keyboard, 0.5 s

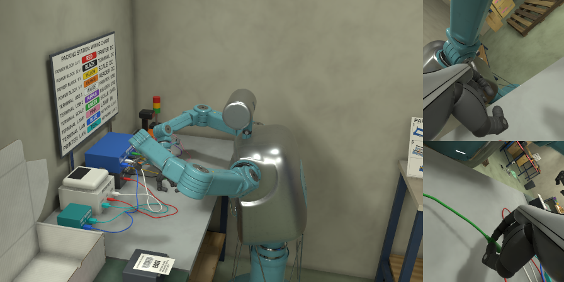R -162 930 1702, -16 99 -6, 42 1 -91, 0, tips 18 35 106, 19 56 108, 6 44 63. L -113 797 1366, 0 100 6, -100 0 3, 13, tips 18 -27 107, 18 -66 108, 6 -43 74. Base. Camera 974, 2 40 92, 100 -4 0

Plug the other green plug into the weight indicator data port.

R> a21 r79 w68 i3 e10 x1
